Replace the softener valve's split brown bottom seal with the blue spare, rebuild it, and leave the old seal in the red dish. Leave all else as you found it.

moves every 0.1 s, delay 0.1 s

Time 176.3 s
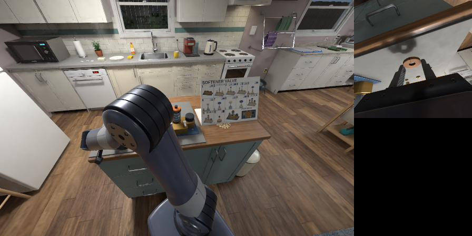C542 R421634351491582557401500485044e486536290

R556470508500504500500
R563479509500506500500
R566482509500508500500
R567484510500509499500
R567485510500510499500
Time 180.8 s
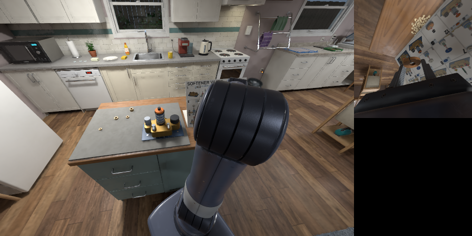C542 R572603382526582551411500545044e519528279

B479447499
B477443500
B476441500
B475438499
B475437499
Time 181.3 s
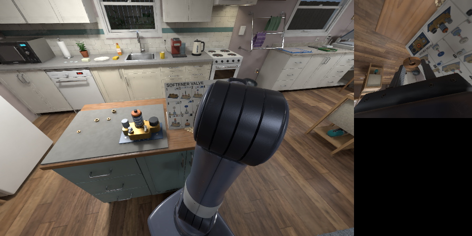C542 R572603382526582551411500545044e517528279

B473433500
B473433500
B473432499
B473432499
B472431499
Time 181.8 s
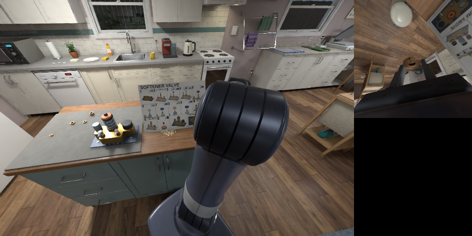C542 R572603382526582551411500545044e517528279

B473434499
B474434500
B475437500
B476439499
B476440499
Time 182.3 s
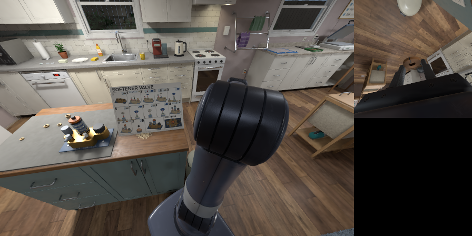C542 R572603382526582551411500545044e517528279

B477442500
B479447500
B480451499
B482455499
B483459500
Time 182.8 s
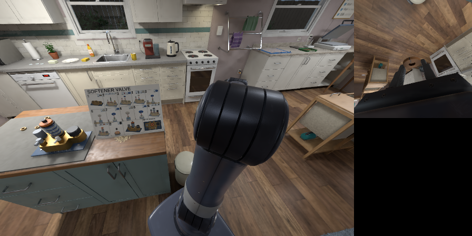C542 R572603382526582551411500545044e518528279

B485464500
B487468500
B490473499
B492478499
B493484500
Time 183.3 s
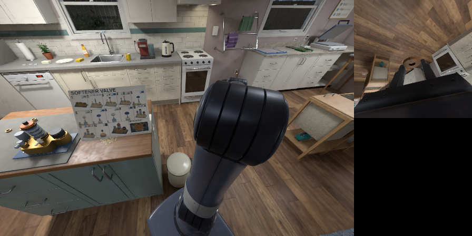C542 R572603382526582551411500545044e519528280

B495489500
hold
B499497502
B498495506
B496491512
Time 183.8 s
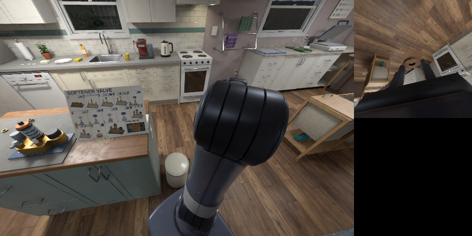C542 R572603382526582551411500545044e521528280

B495486517
B493481522
B491477528
B490473534
B489469538
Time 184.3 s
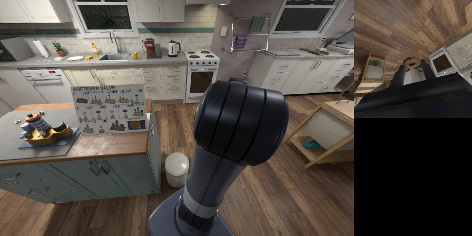C542 R572603382526582551411500545044e520528280

B487464542
B486461547
B484457552
B483453557
B482447563
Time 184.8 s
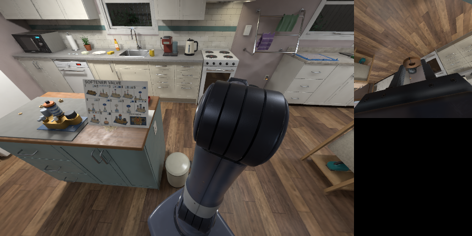C543 R572605380526583550411501545044e518529274

B480445565
B481444567
B481441571
B480439573
B479436576
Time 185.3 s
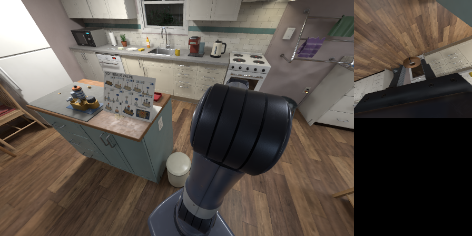C543 R571603378526582551411500545044e516529273

B479435576
B478433581
B477432582
B477429584
B478430583
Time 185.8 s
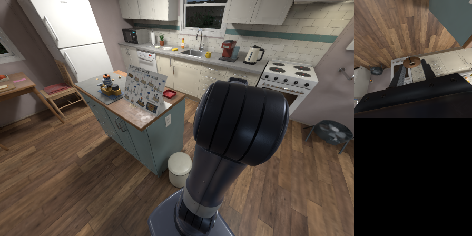C542 R572603382526582551411500545044e517528280

B478429584
B477429584
B477430583
B478430583
B478430583
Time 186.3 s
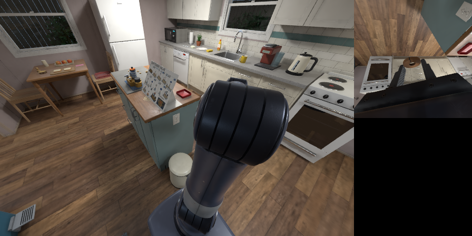C542 R572603382526582551411500545044e518528280

B478433580
B478435578
B479435578
B479436576
B480438573
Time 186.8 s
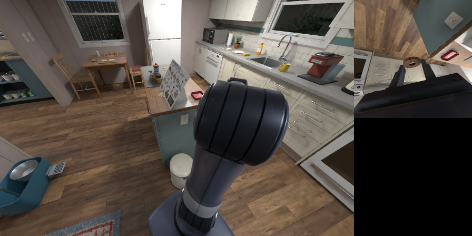C542 R572603382526582551411500545044e518528280

B481443568
B481445567
B482449562
B483451558
B484455554
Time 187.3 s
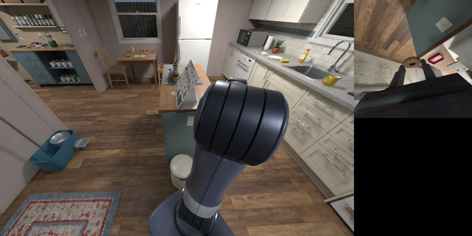C542 R572603382526582551411500545044e518528280

B486459549
B487463545
B487466541
B489471535
B491475531
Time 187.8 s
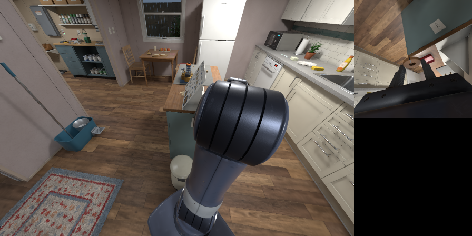C542 R572603382526582551411500545044e519528280

B492480525
B493483520
B495488514
B497493509
hold
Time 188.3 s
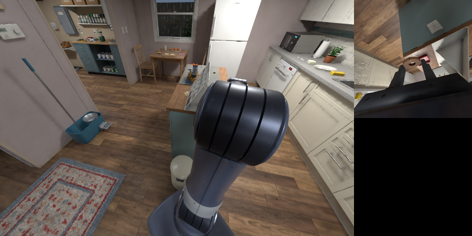C542 R572603382526582551411500545044e520528280

hold
hold
hold
R503503507
R506507516
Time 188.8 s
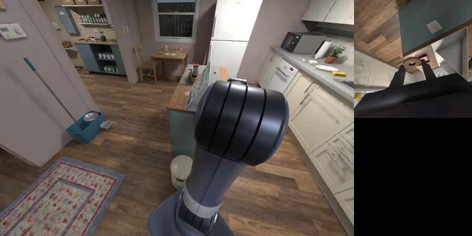C542 R572603382526582551411500545044e521528280

R511513530
R516517542
R519521550500499500500
R521522554
R522522556501498500500
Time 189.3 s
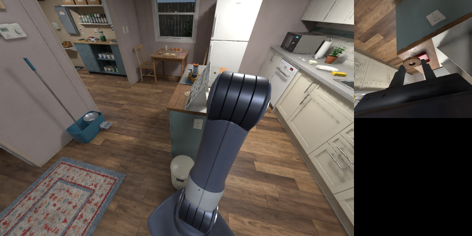C542 R580612403525582551410500545044e530532299

R521520557
R522518557501499499500
R521517557501498499500
R521517556
R520517552501499500500
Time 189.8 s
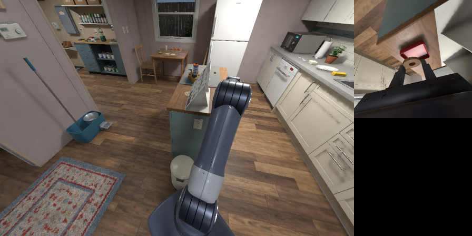C542 R592623434524582551409500542044e542549327

R515517541
R510516528
R505511515
R502508505
R500503500
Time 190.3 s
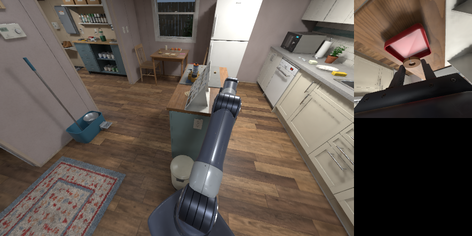C542 R598632451524582552409500541044e549570344

hold
hold
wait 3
R499497499
hold
hold
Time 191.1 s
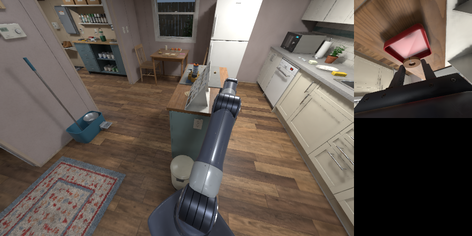C542 R598632451524582552409500541044e550570344

hold
R498512499
R497525499
R497529500
R499523500
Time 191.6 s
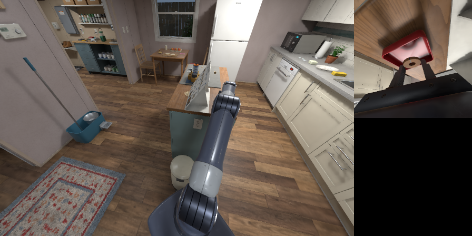C542 R598640451524582552409500541044e550571345

R500516499
R500510499
hold
hold
hold
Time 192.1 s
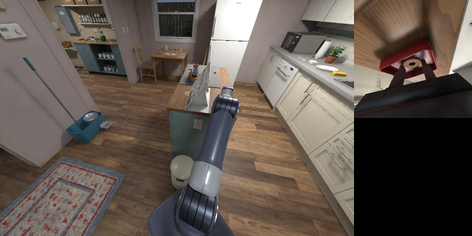C542 R598646451524582552409500541044e550574346

R500500499
R500501499
R500503499
R500499499
hold
hold
R499499499
hold
hold
R500499499500500500511
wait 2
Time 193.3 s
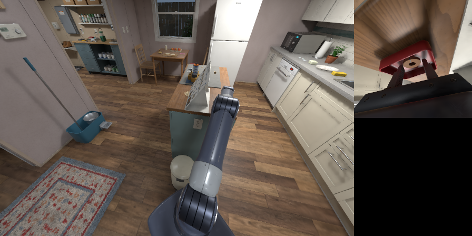C542 R598646451524582552409500541054e550574346

hold
R499497499
R499489499
R499478498
R498464495
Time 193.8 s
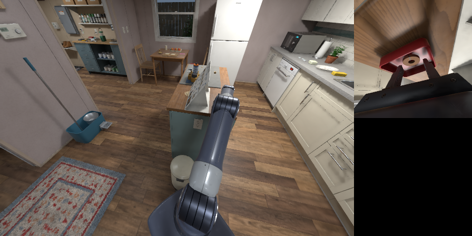C542 R597643451524582552409500541055e550573346

R495454489500500500515
R490451477
R486456468
R487465471
R491478481
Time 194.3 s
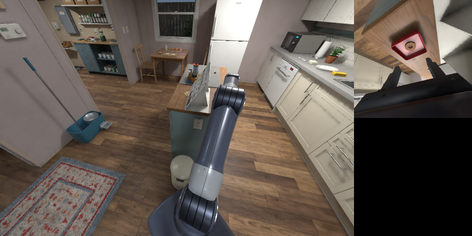C542 R593620441524582552409500541070e545558336

R496489490
hold
hold
hold
hold
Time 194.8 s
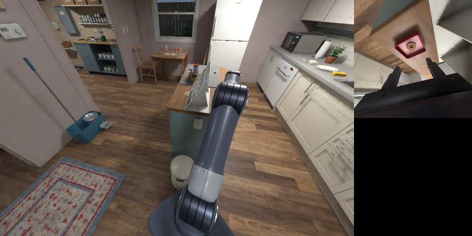C542 R591616437524582552409500541070e543552331

hold
hold
hold
hold
hold
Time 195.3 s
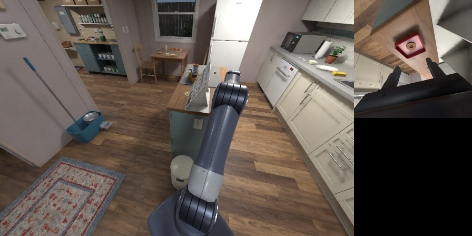C542 R591616437524582552409500541070e543552331

hold
hold
hold
hold
hold
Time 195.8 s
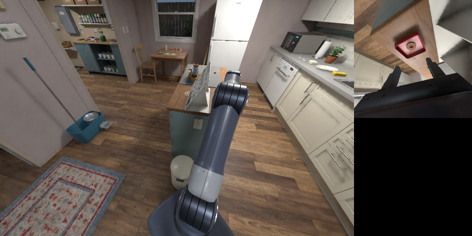C542 R591616437524582552409500541070e543552331

done
